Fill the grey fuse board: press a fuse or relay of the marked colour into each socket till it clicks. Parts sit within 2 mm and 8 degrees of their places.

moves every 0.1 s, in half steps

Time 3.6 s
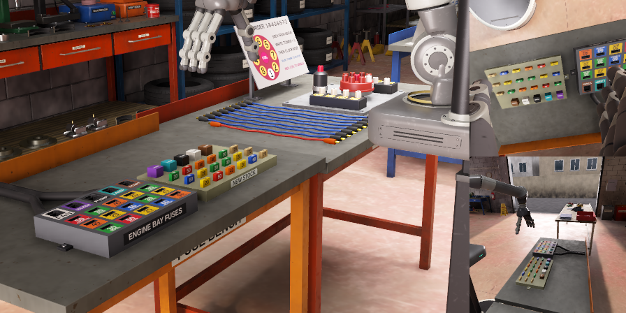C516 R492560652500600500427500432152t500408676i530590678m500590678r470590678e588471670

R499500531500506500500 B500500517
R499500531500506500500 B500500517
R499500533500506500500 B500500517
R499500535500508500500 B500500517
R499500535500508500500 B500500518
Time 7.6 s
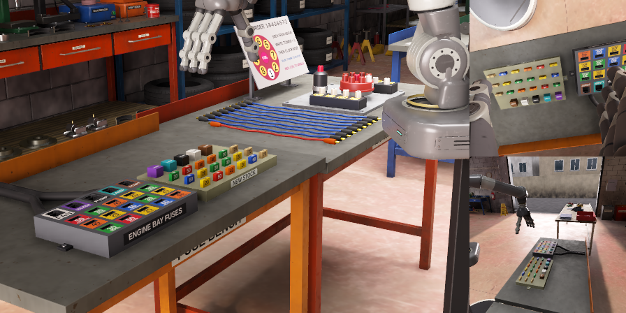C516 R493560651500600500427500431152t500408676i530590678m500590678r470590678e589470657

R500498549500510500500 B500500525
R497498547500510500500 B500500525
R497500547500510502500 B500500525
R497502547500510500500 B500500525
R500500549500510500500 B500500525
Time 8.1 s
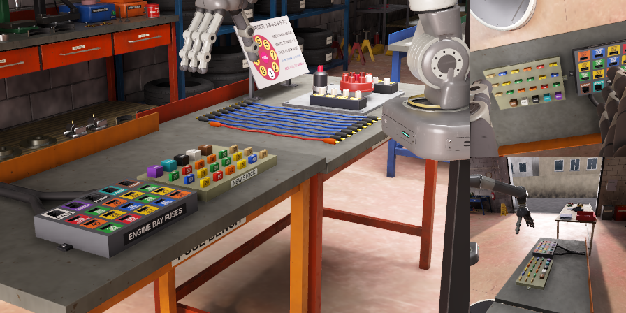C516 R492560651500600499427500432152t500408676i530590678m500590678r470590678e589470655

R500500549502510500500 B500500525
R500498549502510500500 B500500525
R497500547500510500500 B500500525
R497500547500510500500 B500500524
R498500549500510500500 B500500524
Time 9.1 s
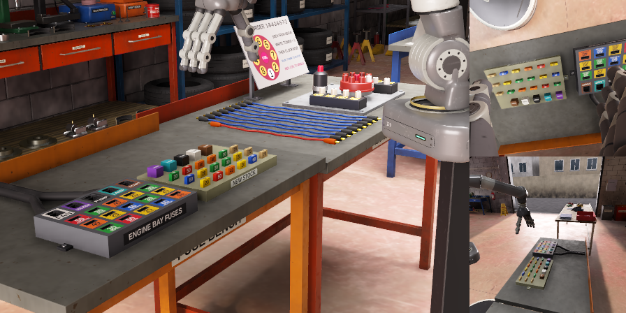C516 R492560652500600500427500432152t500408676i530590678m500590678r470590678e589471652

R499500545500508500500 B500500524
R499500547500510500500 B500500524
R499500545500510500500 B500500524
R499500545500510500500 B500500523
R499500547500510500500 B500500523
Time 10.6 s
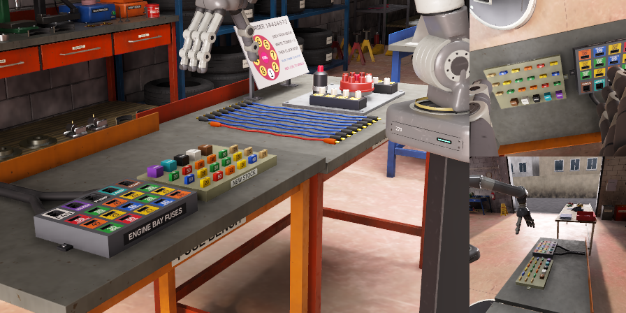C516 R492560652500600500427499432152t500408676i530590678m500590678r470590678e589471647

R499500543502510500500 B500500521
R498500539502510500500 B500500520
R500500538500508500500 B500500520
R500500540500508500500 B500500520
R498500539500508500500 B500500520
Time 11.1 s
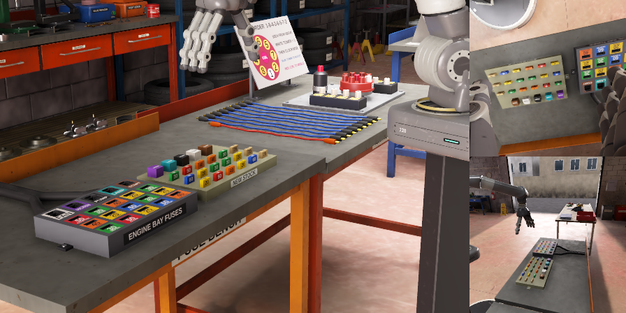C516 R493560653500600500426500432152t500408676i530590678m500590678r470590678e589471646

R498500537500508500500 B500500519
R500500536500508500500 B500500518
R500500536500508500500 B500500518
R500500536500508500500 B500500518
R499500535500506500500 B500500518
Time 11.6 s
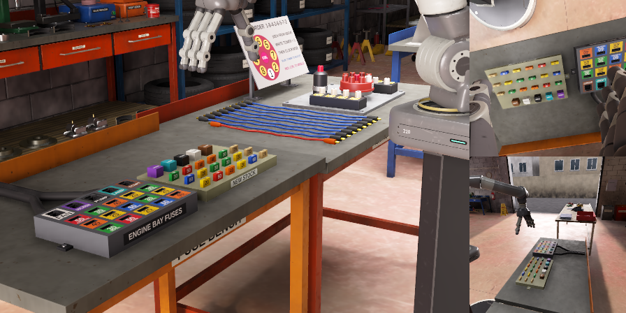C516 R492560653500600499426500433152t500408676i530590678m500590678r470590678e589472644

R499500535502506500500 B500500518
R499500535502508500500 B500500517
R499500533500508500500 B500500516
R499500533500506500500 B500500516
R499500533500506500500 B500500516
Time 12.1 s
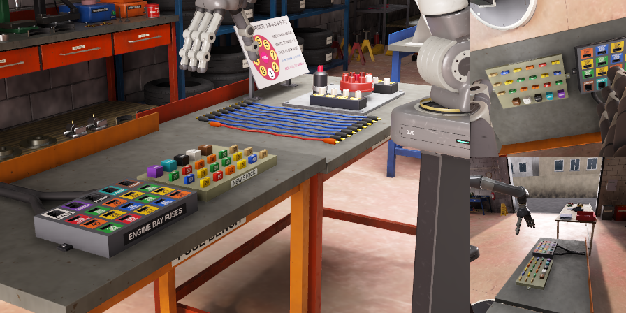C516 R492560654500600500426500433152t500408676i530590678m500590678r470590678e589472643

R499500531500506500500 B500500516
R499498531500506500500 B500500515
R501498530500506500500 B500500515
R500500528500506500500 B500500514
R500500526500506500500 B500500514
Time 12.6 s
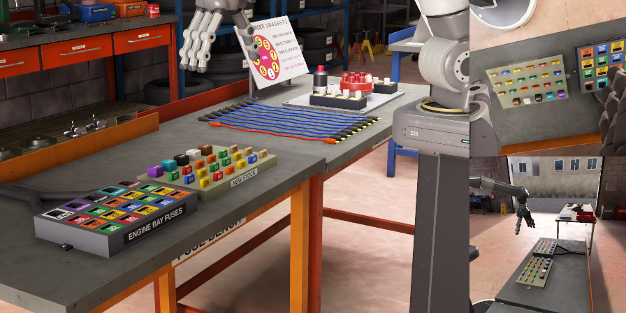C516 R492560654500600500426500433152t500408676i530590678m500590678r470590678e588472642

R498500529500506500500 B500500513
R498500529500506500500 B500500513
R500500526500506500500 B500500512
R501500522500506500500 B500500512
R500500522 B500500512
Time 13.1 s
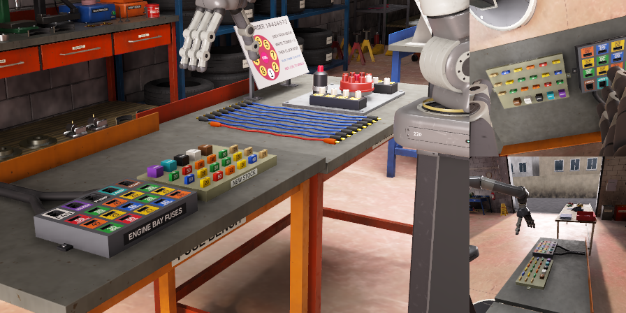C516 R492560655500600499425500433152t500408676i530590678m500590678r470590678e588472642

R500500522502504500500 B500500511
R500500522502506500500 B500500510
R500500522500506500500 B500500510
R501500520 B500500510
R501500518500504500500 B500500509
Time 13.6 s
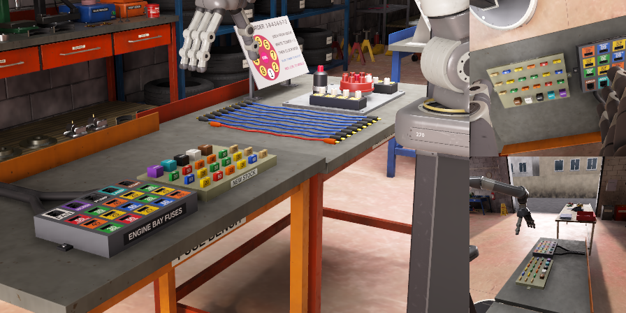C516 R492560655500600500425500434152t500408676i530590678m500590678r470590678e588473641

R499500518 B500500509
R499500518500504500500 B500500508
R501500516 B500500508
R500498514500504502500 B500500507
R500498514 B500500507
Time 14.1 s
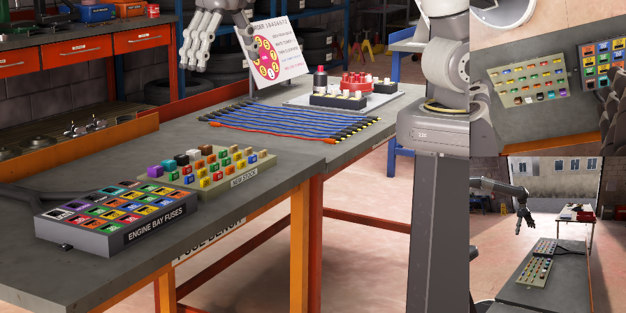C516 R492560656500600500425500434152t500408676i530590678m500590678r470590678e588473640

R501500516500502500500 B500500506
R500502514500502500500 B500500506
R500500512500504500500 B500500505
R500498510 B500500505
R500500510 B500500504
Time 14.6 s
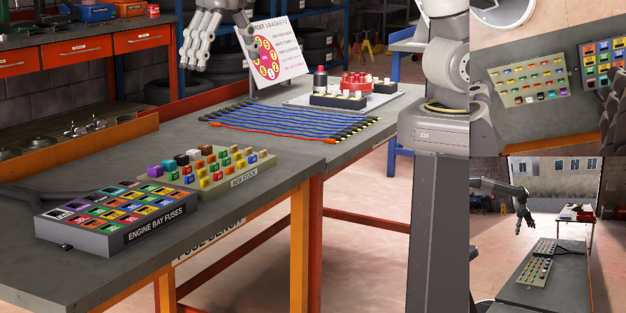C516 R492560657500600500425500434152t500408676i530590678m500590678r470590678e588473640

R500500510500502500500 B500500504
R499500508 B500500503
R501500506 B500500503
R501500504500502500500
R501500504 B500500501
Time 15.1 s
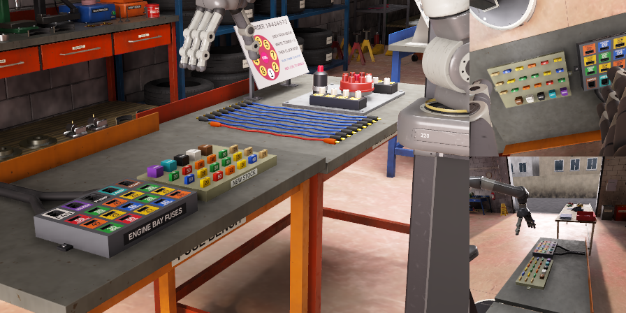C516 R492560657500600500424500435152t500408676i530590678m500590678r470590678e588473640

R499500504 B500500501
R499500504
R500500490500498500500
R503500483500496500500 B501500499
B502500498
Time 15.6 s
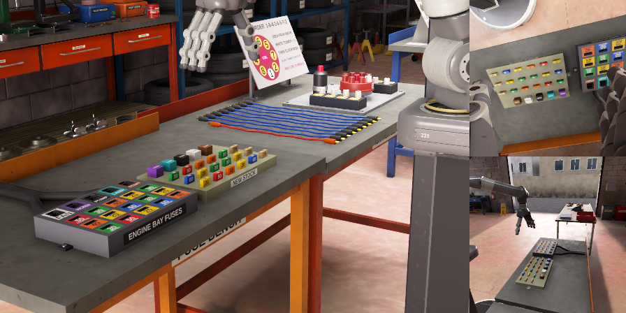C516 R492560655500600500425500434152t500408676i530590678m500590678r470590678e588473640

R502500502 B503500496
R505500505 B504500494
R507498505 B506500493
R507498503500498500500 B507500492
R506500501 B507500492
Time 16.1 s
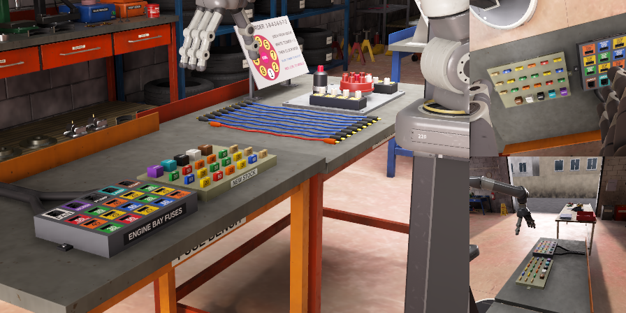C516 R492560657500600500424500435152t500408676i530590678m500590678r470590678e588472639

R508502501500496500500 B508500491
R510500500 B509500489
R510500498502496500500 B510500488
R512500500 B511500487
R514500498500496500500 B512500486
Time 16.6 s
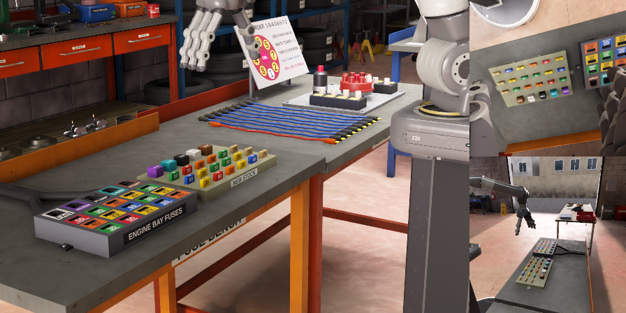C516 R493560658500600500424500436152t500408676i530590678m500590678r470590678e587472636

R514500498498494500500 B513500485
R514500498500494498500 B514500485
R514500498500496498500 B514500484
R514500496500494500500 B514500483
R516498497500494500500 B515500482
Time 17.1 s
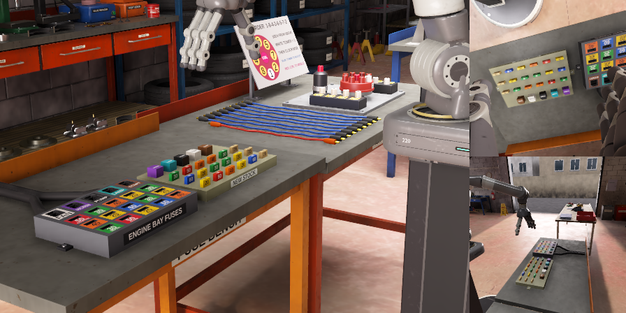C516 R493560659500600500423500436152t500408676i530590678m500590678r470590678e586470633

R518498497500494500500 B516500482
R515500496500494500500 B516500481
R515500496500494500500 B516500481
R517500495500492500500 B516500481
R517500493500492500500 B516500481
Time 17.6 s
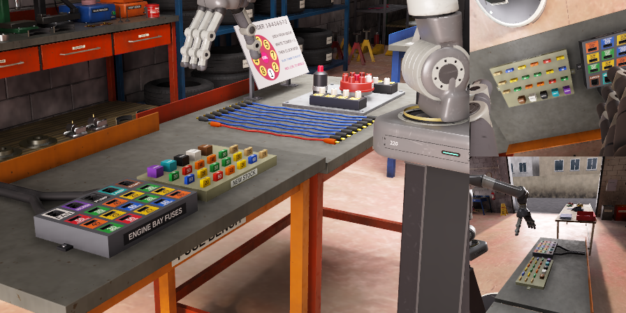C516 R493560660500600500423500436152t500408676i530590678m500590678r470590678e585469629

R517500493500494500500 B517500480
R517500493500494498500 B517500481
R515500492500492498500 B517500481
R515500492500492500500 B516500481
R517500493500494500500 B516500480
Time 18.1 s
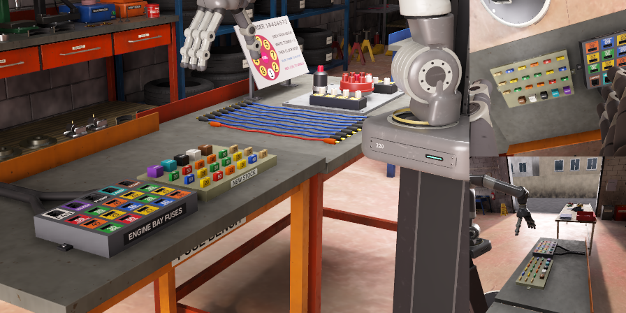C516 R493560659500600500423500437152t500408676i530590678m500590678r470590678e582468624

R517498493500494500500 B516500481
R515500492500492500500 B516500482
R515500492500492500500 B515500483
R515500494500494500500 B515500483
R513500494500494500500 B514500483
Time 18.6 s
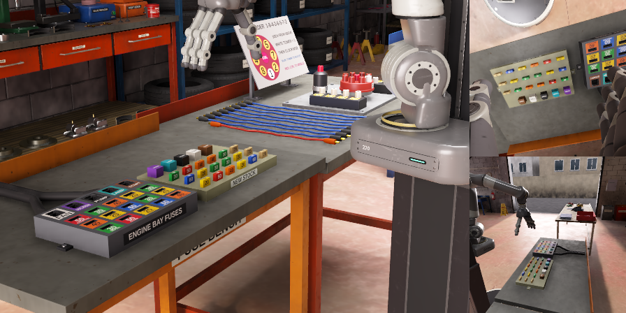C516 R493560659500600500423500437152t500408676i530590678m500590678r470590678e581468620

R511500492500494500500 B514500484
R513500492500494498500 B513500485
R513500492500494498500 B512500486
R509500493500494500500 B511500487
R509498493500494500500 B510500489
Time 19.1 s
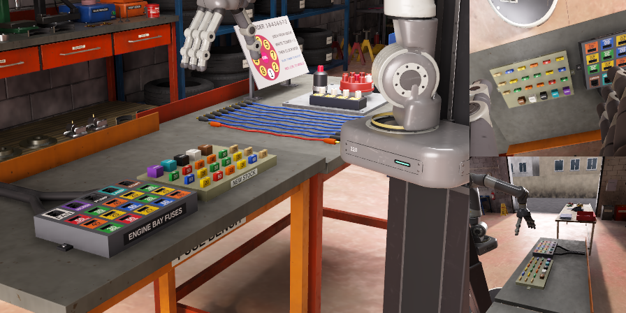C516 R493560659500600500423500436152t500408676i530590678m500590678r470590678e579467616

R509498493500494500500 B510500489
R507500493500496500500 B509500490
R505502493500496500500 B508500491
R505500495500496500500 B506500493
R505498495500496500500 B505500494
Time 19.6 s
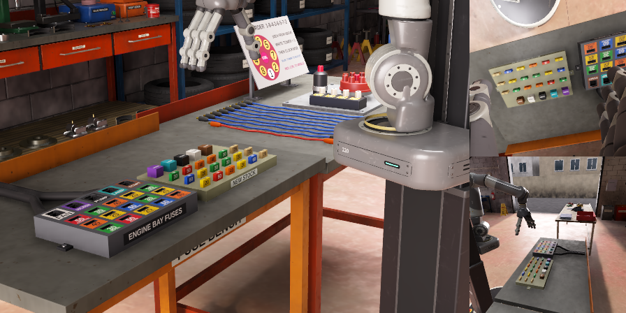C516 R493560658500600500423500436152t500408676i530590678m500590678r470590678e578467614

R503500493 B504500496
R501500494500498500500 B504500497
R501500496 B503500498
R502500498500498500500
R500500498
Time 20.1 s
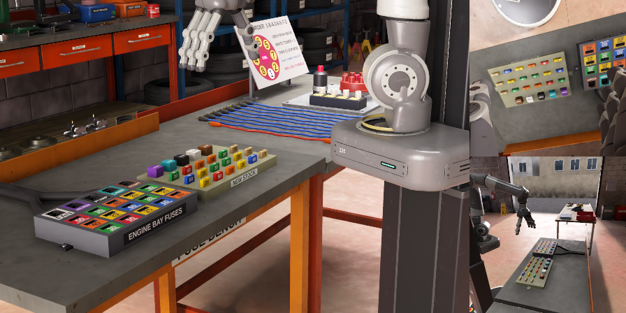C516 R492560657500600500424500435152t500408676i530590678m500590678r470590678e578467613

R499500496
hold
hold
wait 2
Ri500506497r500506497
Ri500517492r500517492
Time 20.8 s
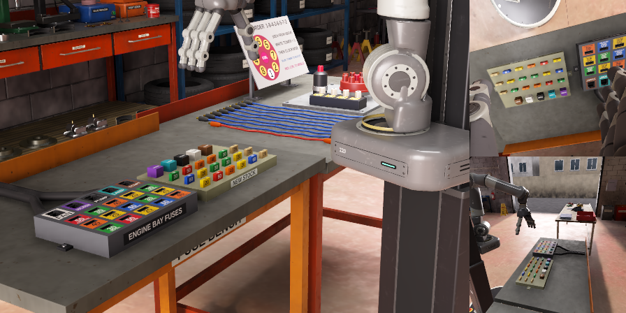C516 R492560656500600500424500435152t500408676i530591678m500590678r470591678e578467613

Ri500522488r500522488
Ri500523487r500523487
Ri500518488r500518488
Ri500514489r500514489
hold
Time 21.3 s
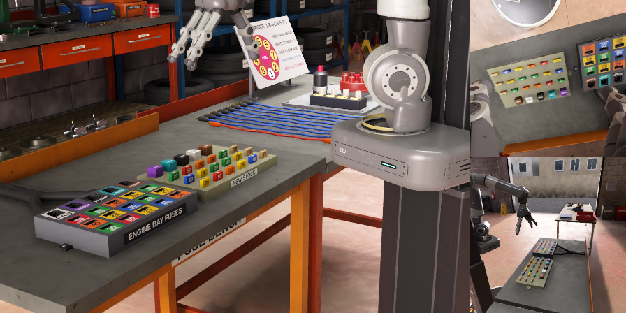C516 R492560656500600500424500435152t500407676i530621660m500590678r470621660e578467613

hold
R492510503500516500500t500504500m500496500
R483522507498532502500t500512500m500488500
R474534512498536502500
R466542517500536502500t500510499m500490499
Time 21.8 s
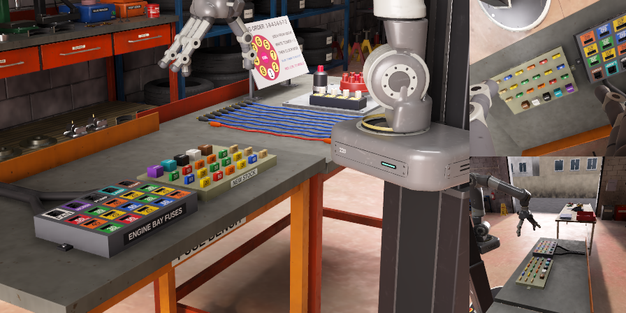C516 R488566658499600500411499454137t500418676i530621661m500579679r470621661e573467613

R460550518500538502500t500508499m500490499
R456556519498538502500t500508500m500489500
R455558521498536502500t500507500m500488500
R457558523501536504500t500507500m500487500
R459558521501536504500t500507500m500488500
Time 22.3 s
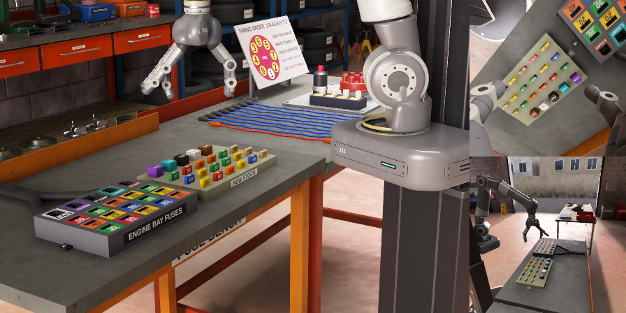C516 R476582664498600499401498488110t500428676i530621661m500562678r470621661e554471616

R458558519501536504500t500507500m500488500
R458560519501536504500t500508500m500488500
R462562518501536504500t500509500m500488500
R464562518503536504500t500510500m500488500
R466562516503536504500t500510500m500488500
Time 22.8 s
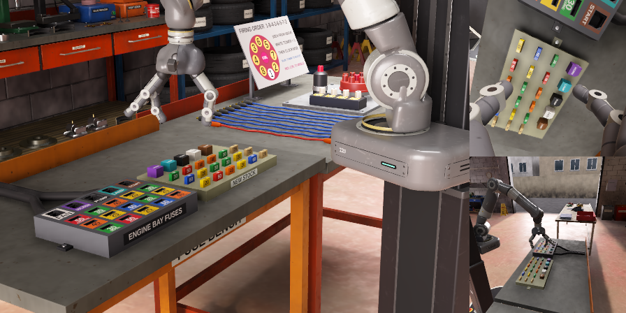C516 R465599669497600501403496524082t500439676i530621661m500545678r470621661e536477618

R471558511501538504500t500510500m500488500
R479550509501538504500t500509500m500488500
R487536506503536504500t500509500m500488500
R490522504503532504500t500511500m500488500
R496510501500520502500t500511500m500488500
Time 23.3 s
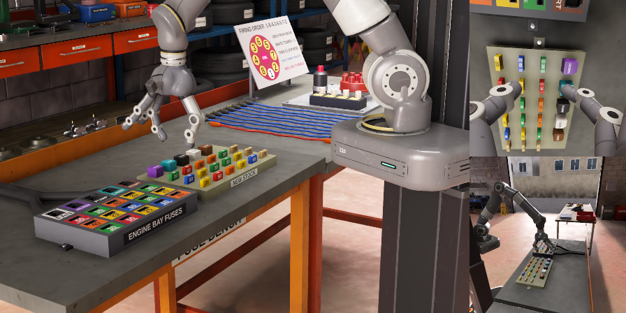C516 R460610671495600503416494554052t500452676i530621661m500528678r470621661e526483617

Rt500512500m500495500
R500500500t500512500m500495500
Rt500513500
Rt500513499
Rt500513499
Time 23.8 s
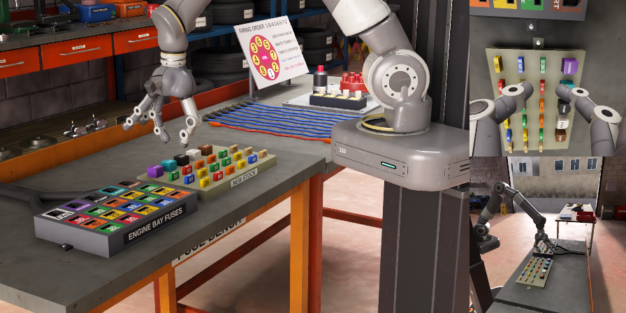C516 R460610671495600503417494555029t500469676i530621661m500521678r470621661e525484617

Rt500506498i500503497m500490497r500503497
Rt500502500i500504496m500499500r500504496
Rt500505499m500493498
Rt500517495i500501499m500479491r500501499
Rt500501500i500505496m500502500r500505496
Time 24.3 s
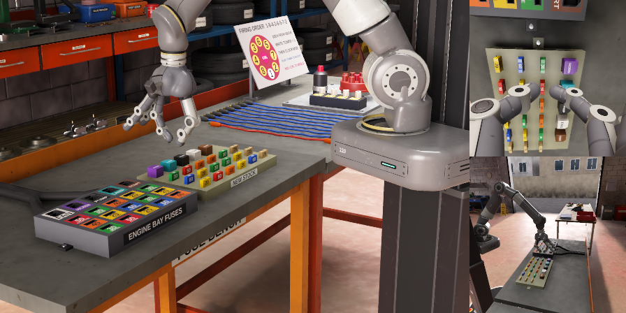C516 R460610671495600503417494555003t500481674i530619662m500507673r470619662e525484617

Rt500500501i500503497m500509502r500503497
Ri500505496r500505496
Rt500500502i500504496m500506503r500504496
R500508498t500503499i500504496m500492498r500504496
R499520496t500501501i500504496m500499501r500504496
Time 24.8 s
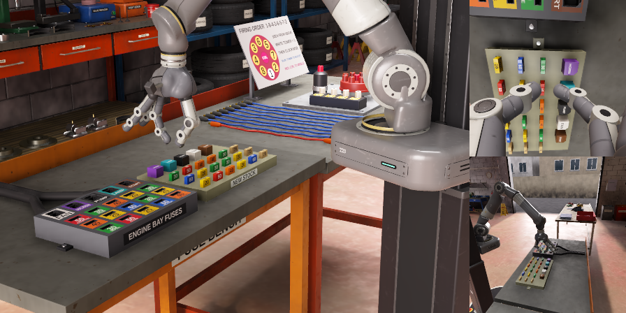C516 R460612671495600503417494555013t500479675i530620661m500516677r470620661e525484617

R499538492t500509497i500503497m500487495r500503497
R496550488t500500501i500503497m500504502r500503497
R496550490500498500500
R499544494i500503497r500503497
R502532498500498502500i500503497m500503501r500503497
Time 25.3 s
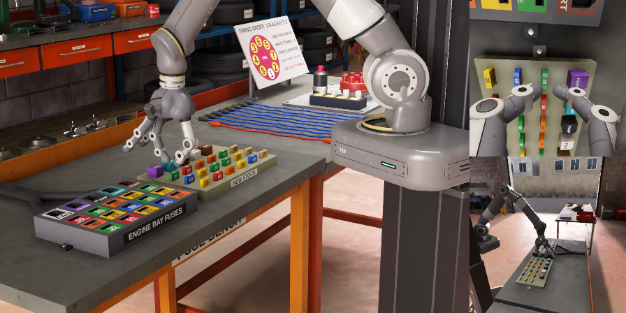C516 R460624669495600503416494554014t500480676i530618663m500518678r470618663e519488618

R502518498i500503497m500501500r500503497
R500506498t500499500r500503497
Rr500505496
hold
Ri500506495
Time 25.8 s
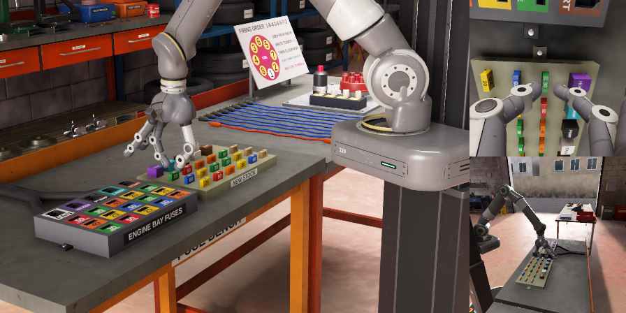C516 R460625668495600503416494554015t500479676i530616665m500518678r470620662e518489619

R500500500r500505496
R500510500r500504496
R502520500500502500500i500505496
R502520502i500505496r500504497
R500516502i500505496r500505496
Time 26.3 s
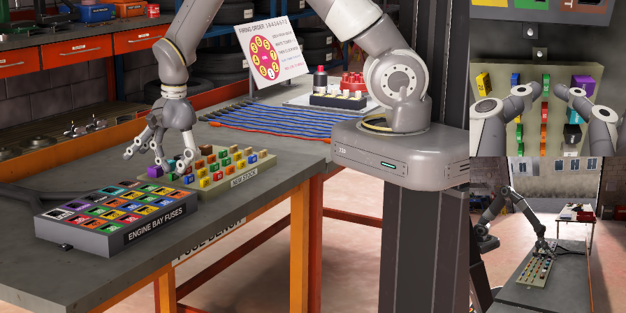C516 R460629668495600503416494555016t500479676i530621660m500518678r470622659e517490619

R500508500i500504496r500504496
Rr500501499
Rr500500499
Rr500503497
R500500500t500504500m500496500r500502498
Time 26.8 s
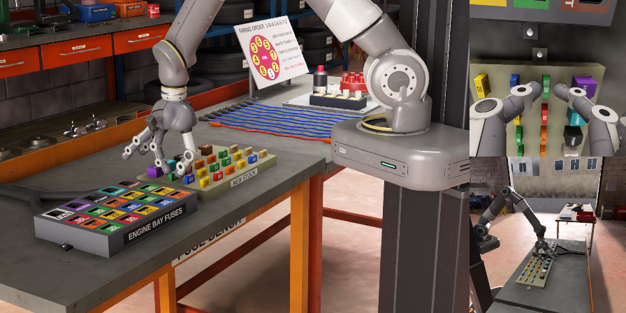C516 R460630668495600503416494555016t500479676i530624657m500518678r470622660e516491620

R500502500t500505500m500495500
R500504500t500505500m500495500r500503497
Rt500505500m500494500
Rt500505500m500494500
Rt500503499i500499501m500494498r500503497
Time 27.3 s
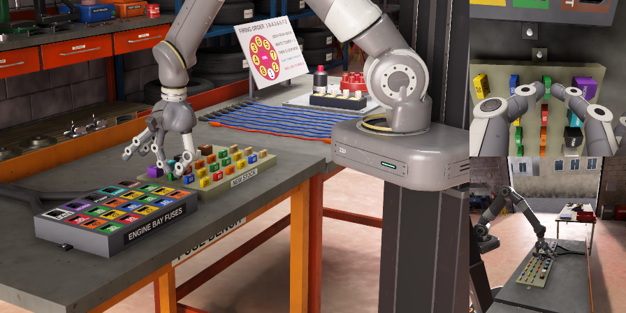C516 R460630668495600503416494555006t500484677i530624657m500513679r470621661e516491620

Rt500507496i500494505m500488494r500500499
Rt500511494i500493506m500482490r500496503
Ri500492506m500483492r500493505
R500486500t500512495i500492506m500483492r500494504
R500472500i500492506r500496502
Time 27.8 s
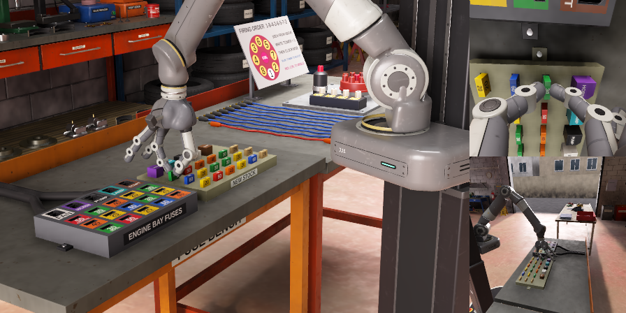C516 R460628668494600503416494555003t500485675i530615665m500512678r470608670e516491620

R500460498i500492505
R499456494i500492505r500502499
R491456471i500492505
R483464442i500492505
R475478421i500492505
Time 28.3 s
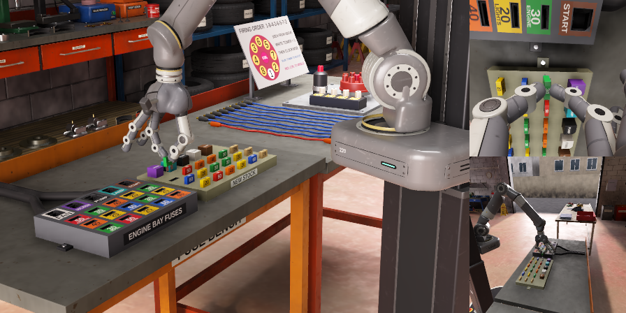C516 R457617659494600503417493555003t500485675i530603672m500512678r470607671e522485614

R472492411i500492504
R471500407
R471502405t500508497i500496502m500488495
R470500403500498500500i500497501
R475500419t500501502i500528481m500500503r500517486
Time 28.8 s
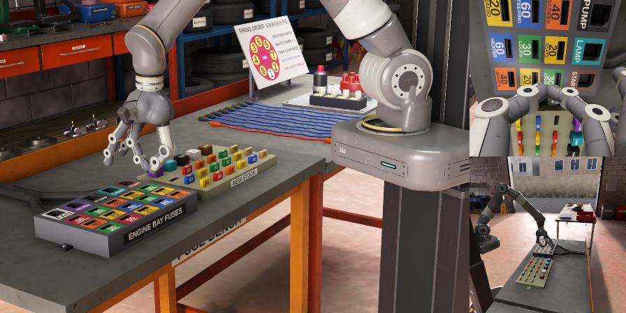C516 R449617633495600504416493554000t500488674i530596676m500507676r470608670e523485602

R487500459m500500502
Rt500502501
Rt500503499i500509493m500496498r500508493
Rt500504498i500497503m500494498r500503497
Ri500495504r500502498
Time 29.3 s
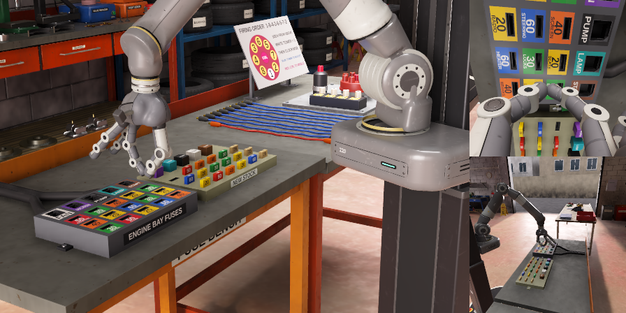C516 R448617631494600504416493554000t500488676i530622659m500508678r470619662e523486600

Rt500498501i500496504m500500501
Rt500476508i500500499m500521506r500505496
Rt500447508i500503497m500553507
Rt500428500i500503497m500565503
Rt500441496i500503497m500560496r500505496
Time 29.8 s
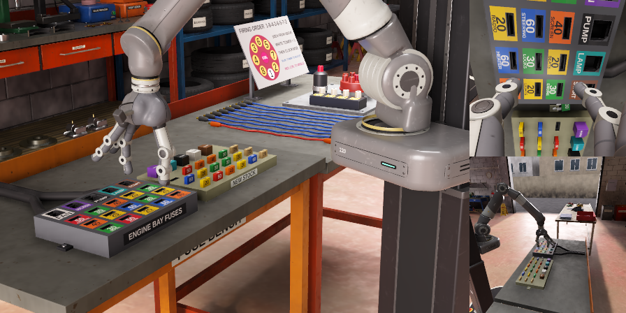C516 R448617631494600503416493554100t500437684i530619662m500560686r470622659e523486600

Rt500462492i500503497m500540492
Rt500480493i500503497m500522493
Rt500489495i500507494m500510496
Rm500503498
R500500502t500506499m500492500
